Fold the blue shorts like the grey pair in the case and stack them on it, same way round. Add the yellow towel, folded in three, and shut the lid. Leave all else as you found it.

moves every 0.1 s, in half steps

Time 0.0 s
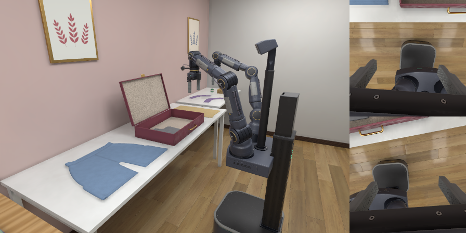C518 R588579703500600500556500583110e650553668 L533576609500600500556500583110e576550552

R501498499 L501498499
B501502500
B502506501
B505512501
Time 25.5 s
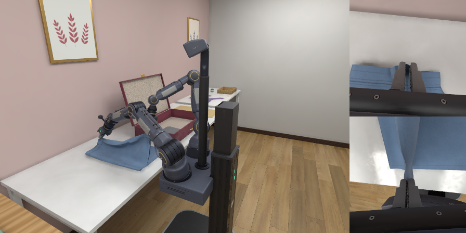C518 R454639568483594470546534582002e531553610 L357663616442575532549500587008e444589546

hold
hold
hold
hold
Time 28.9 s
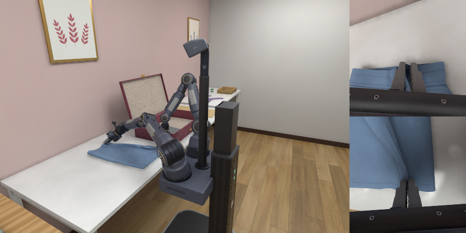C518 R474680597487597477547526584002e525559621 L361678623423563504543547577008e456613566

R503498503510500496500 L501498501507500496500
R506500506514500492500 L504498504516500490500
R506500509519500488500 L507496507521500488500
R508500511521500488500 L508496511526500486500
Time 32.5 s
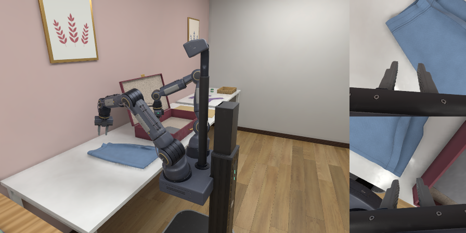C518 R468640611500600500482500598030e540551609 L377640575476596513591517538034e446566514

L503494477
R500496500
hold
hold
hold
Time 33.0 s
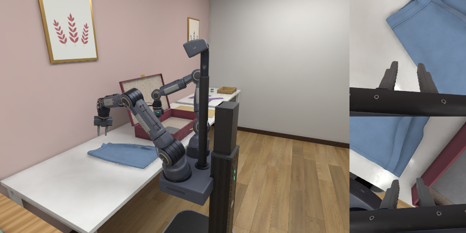C518 R467639612500600500481500598030e540551609 L377640573477596513591517537034e446565512

hold
hold
R503500500
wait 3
R494508494500506500505 L503508517503494500500
R486520488500512500500 L505520534507486502500
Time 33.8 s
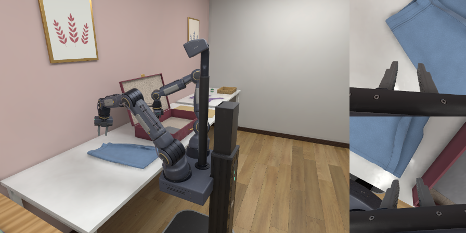C518 R466641611500600500484500599030e539551609 L377641575476596514590516540034e446565513

R479530487500516500500 L505530548508480503500
R478534486500518500500 L505532554510476504500
R475536483500520500500 L505536559511474506500
R472538480500522500500 L508538565513474504500
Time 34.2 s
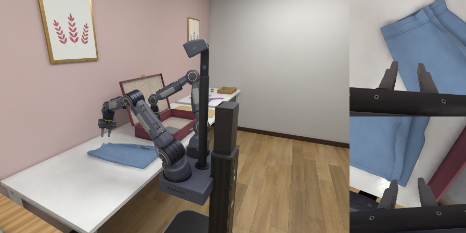C518 R462647608500600500496500600035e531552610 L378648586472595515582516554034e446568522

R471542481499524501500 L508540568515474504500
R469544483499522501500 L505542568515472504500
R472542483500520500500 L505542562514474503500
R473542484501520501500 L505542559514476503500
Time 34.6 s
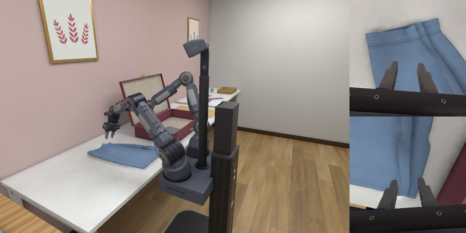C518 R454658604501600500514500599035e520555609 L379658602465592519568510573034e447575534

R476540484501518501500 L504542550514478503500
R479538487500514500500 L502538542513480502500
R482538490500512500500 L501536535510482502500
R483536491499510501500 L502534531510486502500
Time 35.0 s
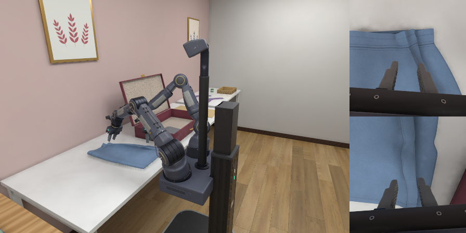C518 R450667602501600500525500597035e511558608 L379667611461590521556505583034e448581543

R485534493500508503500 L501534527508488500500
R486534494501506501500 L500536523508488500500
R489530494500504500500 L500532517506490500500
R493530496 L501528510504494501500
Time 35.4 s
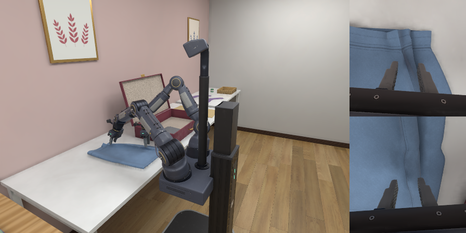C518 R447674601500600500529500596035e504561607 L378674616459589523549501587034e448587548

R499528499500502500500 L501524504
R501526499 L503524500
R501524499 L501520499
R501522499 L500516497
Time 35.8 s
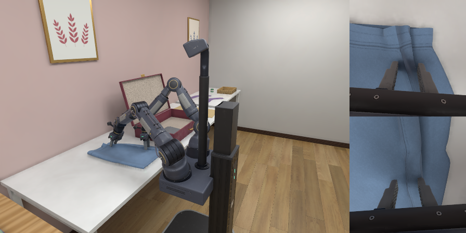C518 R446680601500600500529500596035e500563607 L379679616459588523549500587034e448590550

R501518499 L501514499
R501512499 L501510499
R501508499
hold
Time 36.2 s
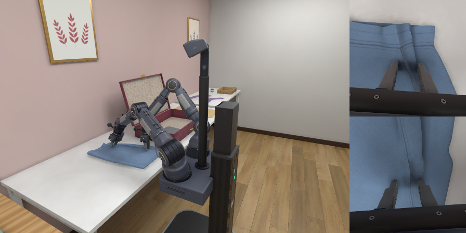C518 R446683601500600500529500596035e498565607 L378681616459588523549500587034e447591551

L501498499
hold
R500498497500500500490 L501498499500498500490
R501498499500500500490 L501498499500498500490
R503498500500500500490 L503498500500500500490
hold
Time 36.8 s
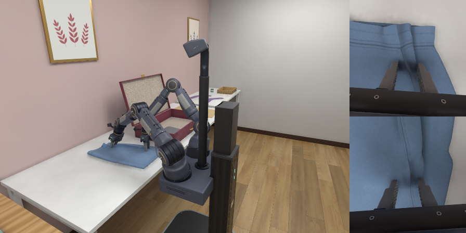C518 R447682601500600500529500596034e498565607 L379681616459588523548500587027e448591551

L501500499500500500490
R501500499500500500490
R501500499500500500490 L501498499
R500500497500500500503
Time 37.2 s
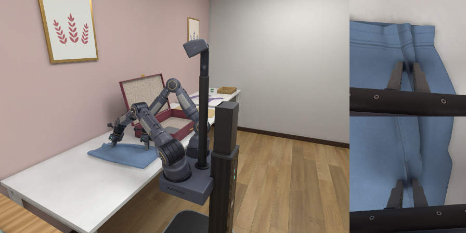C518 R447683601500600500529500596015e498565607 L379682616459588522548500587018e448591551

hold
hold
hold
R500498500501500501491 L501498499500500500491
R501498501501500501491 L501498499500500500491
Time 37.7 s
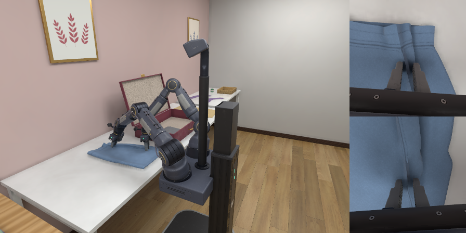C518 R447682601500600500529500596017e498565607 L379681617459588522548500587018e448591551

R503498500500500500491 L501498499500500500491
R501500499500500500495
L501500499500500500495
R501500499 L501500499
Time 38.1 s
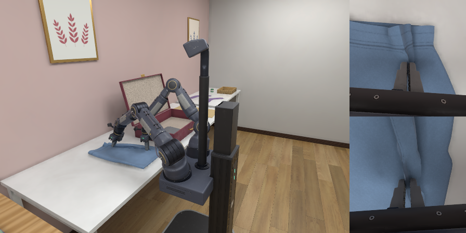C518 R447683601500600500529500596008e498565607 L379681617459588522548500587003e448591551

hold
hold
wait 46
R503484503 L503486503
R504468504 L504470504499500501500
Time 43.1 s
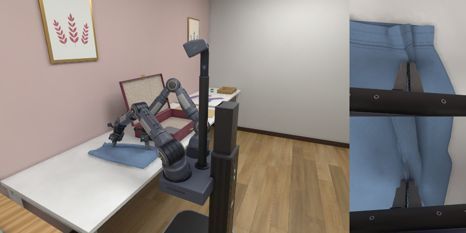C518 R447682601500600500529500596002e499564607 L379681617459588522548500587003e448591551

R506458506 L506458506497500503500
R507454507 L507458507497500503500
R506460509 L507464510497500503500
R507470510 L507472510494500503500
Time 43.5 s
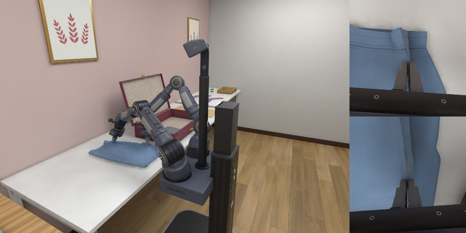C518 R448673603500600500529500596002e505560607 L380673619457588520548503587003e450589551

R511480514497500500500 L508482514493500504500
R515488521 L512490519491500506500
R518494527497502503500 L514494523491500508500
R519496531496504504500 L517496526491500508500
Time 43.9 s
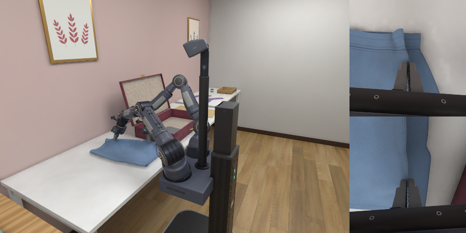C518 R450670608499600498530502595002e510559610 L382670623454588515548510587003e454591555

R517496529494504503500 L518498524491500508500
R515498521496504501500 L515498521493502507500
R513506516499504501500 L511506517493502507500
R508518511499504501500 L507514510493500507500
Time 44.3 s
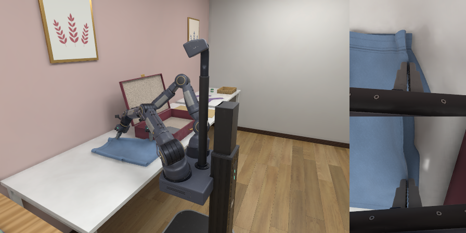C518 R454670613497600495533506594002e514559613 L385671628449586510548518586003e457596560

R506532509 L507526507493500507500
R506540506500504500500 L506530509494500506500
R504538504500504500500 L506530506496500504500
R503528500 L503522503496500504500
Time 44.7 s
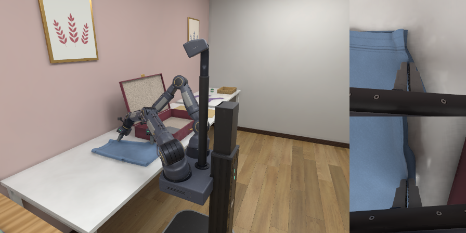C518 R454678615497600494535506593002e509562615 L386677630446584506547524585003e459603564

R503514500 L503512500
hold
hold
hold
hold
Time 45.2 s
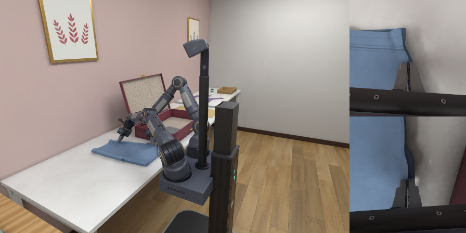C518 R455680615497600494535506593002e508563616 L386679630445584505547526584003e460605565

R503498500503502497528 L503498500501500499527
R503498503507502496500 L504498504506500497500
R504496504511500495500 L506496506507500496500
R504496504511500495500 L506496506507500496500
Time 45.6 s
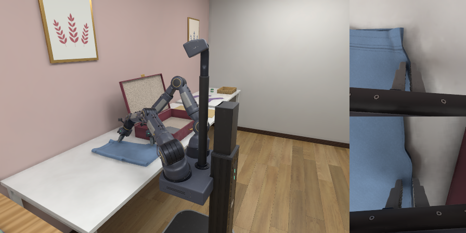C518 R455680616500600500536500593025e507562614 L387679632447585508547522585014e459604565

R504494504511500495500 L506494506507500496500
R503492503507498496500 L504492504507500496500
R503484500503496497500 L504482499507502496500
R500472500501494499500 L506472494506504494500
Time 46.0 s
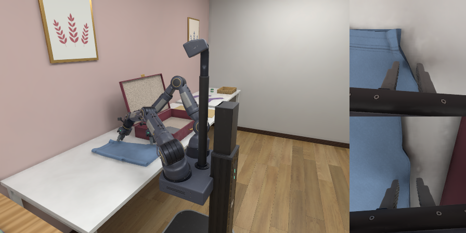C518 R456678617503600504534495594030e507561611 L388676632450586512549516586030e458601563

R499458499501488499500 L510458493504506493500
R497450497500484500500 L510450490503508492500
R496450499500482500500 L511450489500510492500
R496456499499480499500 L512456486499510493500
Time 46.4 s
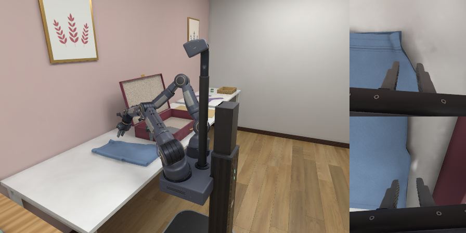C518 R455667617502600505523495597030e513558611 L390666631456588516555512583030e457593558

R494468497499478499500 L513470482496512493500
R494476497500478500500 L513478473492516494500
R494478497500478500500 L513482462489520494500
R492480497499474499500 L511482451487522493500
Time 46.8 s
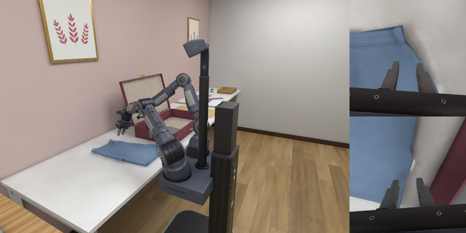C518 R454663617502600504508496600030e516557612 L392662626461591516564514576030e456586553

R490482496499472499500 L509482441487526493500
R489482494499472499500 L508484434485530493500
R489482494499470501500 L509486429485532493500
R489484494497470500500 L510488424483532491500
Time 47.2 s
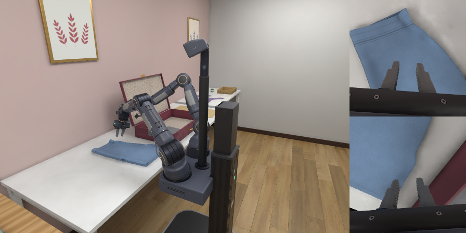C518 R451659617502600503487497599030e516558613 L394659613469594514579517559030e453577543

R489484494497470500500 L508488419483534491500
R487486496497470500500 L507488418486536491500
R489488494499470501500 L507488421487536490500
R489488494499472501500 L508490422487534490500
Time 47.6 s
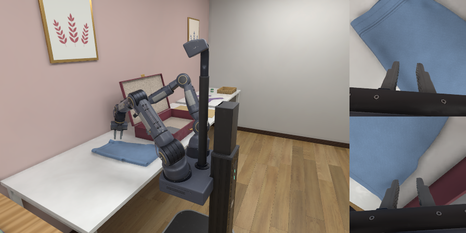C518 R448656616501600502465499594030e516558614 L396657596479597511593516534030e450570530

R489488494499472501500 L507490424489534491500
R490490496499474501500 L505492428490530493500
R490490496499478501500 L505492436490528493500
R492492497499482501500 L505494445490524493500
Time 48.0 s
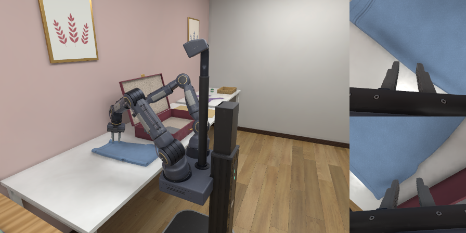C518 R445654615500600500446500584030e515559615 L397655579488599507599512508030e447566518

R494494497500484500500 L503494455494520494500
R497494497500488500500 L505496465496514496500
L503494480497508497500
R501498499500498500500 L503498494
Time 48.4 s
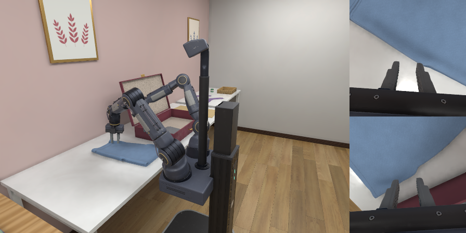C518 R445653614500600500440500580030e515559615 L397654573491599505600509499030e447564513

hold
L501500499500500500500
R500500500500500500540 L501500499500502500540
R496508501500492500540 L506508497499510499540
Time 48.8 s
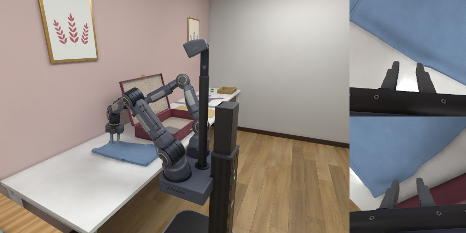C518 R445653614500600500440500580030e515559615 L397655573491599505600509498030e447564513

R489518503500484500540 L511516495497518497540
R482526504500478500540 L518524493496526496540
R480530505499474501533 L521528493496530496535
R479534507499470501500 L521530493496534496500
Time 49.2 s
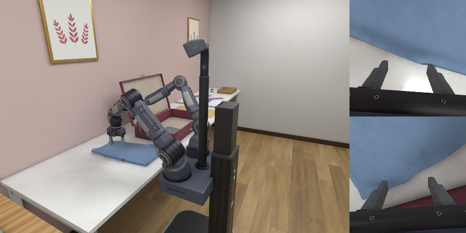C518 R440660616500600500426500568076e510563618 L401660572495600503597505477076e445566513

R479536507500470500500 L521532490494534494500
R479538504500472500500 L521534490494532494500
R480538505501476501500 L520536492496528496500
R484538504501482501500 L517536495497522497500
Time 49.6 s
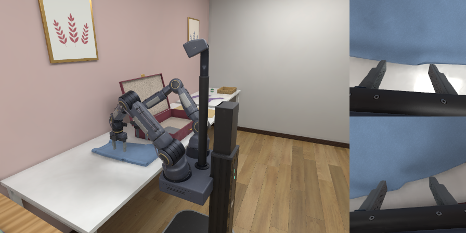C518 R436668617500600500414500552076e503568620 L405668571499600500590501456076e442568513

R490536504500488500500 L513536496499514499500
R493538504 L509538494
R496540501 L507540496500502500500
R499538501 L504538496
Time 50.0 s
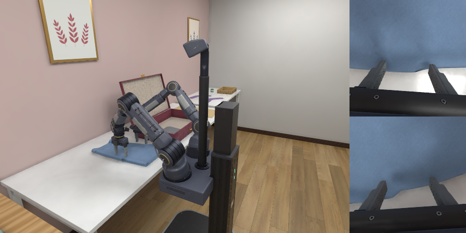C518 R434677618501600500413501548076e498573622 L407677570500600500587500451076e440571515

R500532500 L503532497
R500526500 L503526497
R501518499 L501518499
R501514499 L503512500
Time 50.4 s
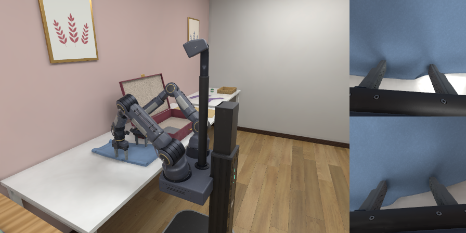C518 R434682618500600500413501548076e496575622 L407682570500600500587500451076e438573517

R501510499 L503510500
R503508500 L501508499
R503506500 L501508499
hold
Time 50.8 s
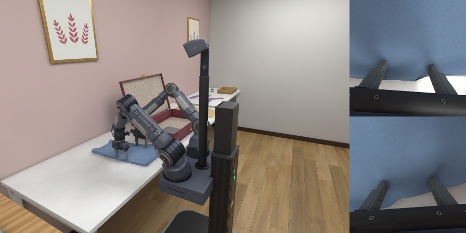C518 R434683618500600500413500548076e495576623 L407683570499600500587501451076e437574518

hold
hold
R501504499500500500490 L501504499500500497490
R501504499500500500490 L501504499500500497490
R501504499500500500490 L501504499500500500490
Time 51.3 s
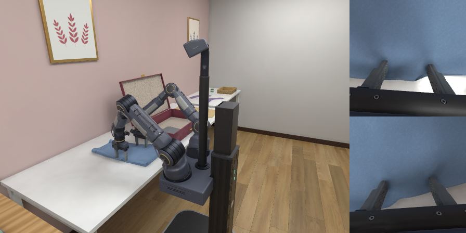C518 R434683618500600500412500548074e495576623 L407683570500600500587500451071e437574517

R501504499500500500490 L503504497500500500490
R503504500500500500490 L503504497499500499490
hold
hold
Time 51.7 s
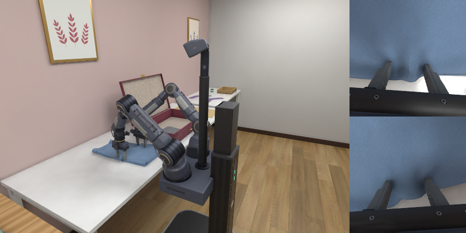C518 R434683618500600500412500548057e495576623 L407683570500600500587500451057e437574518

hold
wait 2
R503504500500500500490 L503504497500500500490
R503504500500500500490 L503504497500500500490
R503504500500500500490 L503504497499500499490
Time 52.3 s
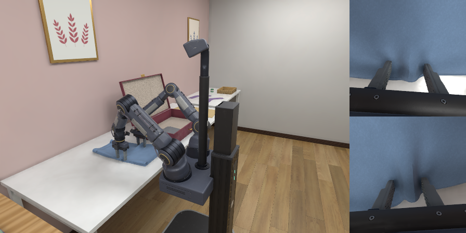C518 R434683618500600500412500548048e495576623 L407683570499600500587501451057e437574517

R503504500500500500490
L501504499500500500490
hold
hold
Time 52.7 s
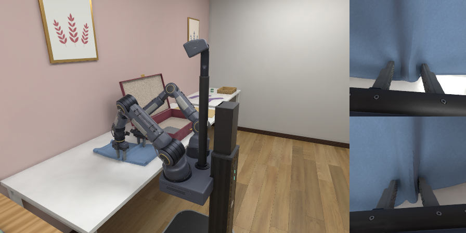C518 R434683618500600499412500548038e495576623 L407683570499600500587501451047e437574518

hold
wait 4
R503504500501500499490 L503504497499498499490
R503504500501500499490 L503504497499498499490
R501504499500500500490 L503504497499500499490
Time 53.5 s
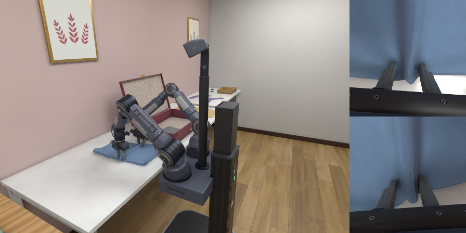C518 R434683618500600500412500548038e495576623 L407683570500600500588500452041e437574518

hold
R503504500500500500490
R503504500500500500490 L503504497500500500490
R503504500500500500496
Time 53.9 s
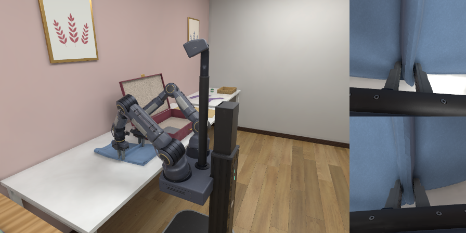C518 R434683618500600500412500548019e495576623 L407683570499600500587501451023e437574518

hold
hold
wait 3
R503504500501502499490 L501504499499500499490
R503504500501502499490 L501504499499500499490
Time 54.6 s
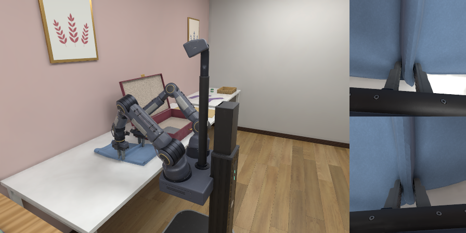C518 R434683618500600500413500549021e495576623 L407683570500600500587500451023e437574518

R503504500500500500490 L503504497500500500490
hold
R503504500500500500492 L503504497500500500492
R503504500500500500493 L501506499500500497493
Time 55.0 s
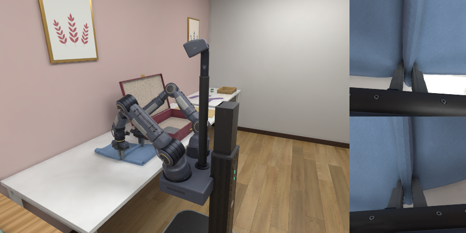C518 R434683618500600500413500548013e495576623 L407683570499600500587501451012e437574518

R503504500500500500493 L501506499500500497494
R503504500501500499493 L503506497500500500495
R503504500501500499494 L503506497
R503504500500500500494
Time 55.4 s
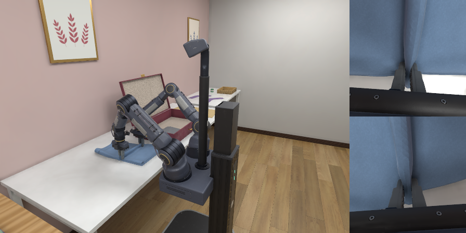C518 R434683618500600500412500548012e495576623 L407683570499600500587501451008e437574517

R503504500500500500494
hold
hold
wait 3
R503492500 L503492497
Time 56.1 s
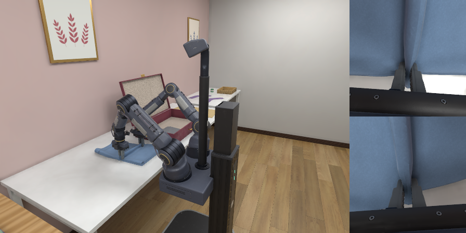C518 R433683618500600500412500548011e495576623 L407683570499600500587501451008e437574517

R501478499 L500478497
R501464499 L499466499
R500454500 L500456500
R499448501 L500450500
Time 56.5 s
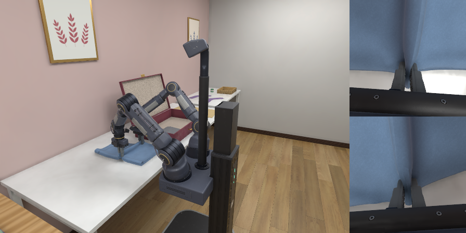C518 R433678618500600500413500548010e498573622 L407678570500600500587500451008e439571515

R499448501 L497448500
R499448501 L497446500
R499446501 L499444501
R499444501 L499444501
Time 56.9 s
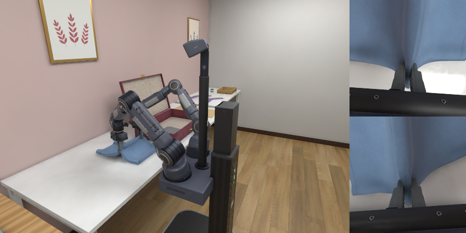C518 R433667618500600500412500548010e502569621 L406667570500600500587500451008e442568512

R497442503501500501500 L496442501
R496440501503500503500 L496440501501498504500
R496436501503500506500 L496438501503498506500
R497432503503500506500 L496432501503500506500
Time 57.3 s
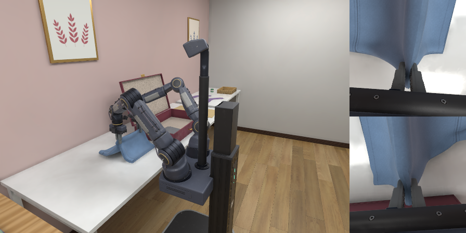C518 R432654619498600501412498548010e506565619 L405654571498600501588502452008e446564509

R496430504504500507500 L494430503504500507500
R493430504504500507500 L493430504506500509500
R494430503506500509500 L494430503506500509500
R494428503506500509500 L494428503504500510500
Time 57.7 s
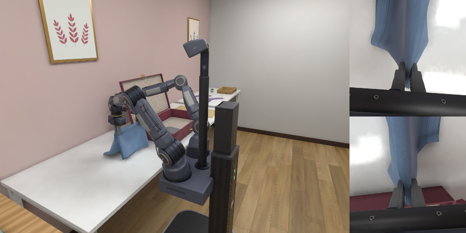C518 R430638620492600504413491548010e511562617 L403638572492600505587509452008e450560505

R494428506506500509500 L493428504504500510500
R494432506506500509500 L493432504506500509500
R494436503506500509500 L494436503506500509500
R494434503504500510500 L494434503506500509500
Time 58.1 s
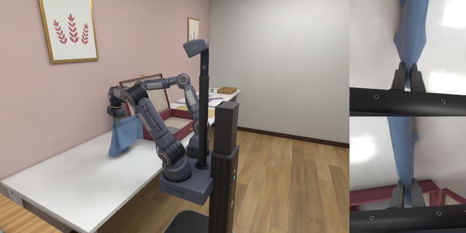C518 R428623621486599508414483548010e515559615 L402623573486599508586517452008e454558503

R493432504504500510500 L494432503504500510500
R493428504505500511500 L493430504505500511500
R493430504508500511500 L490430504507500513500
R491430506508500511500 L491430503507500513500
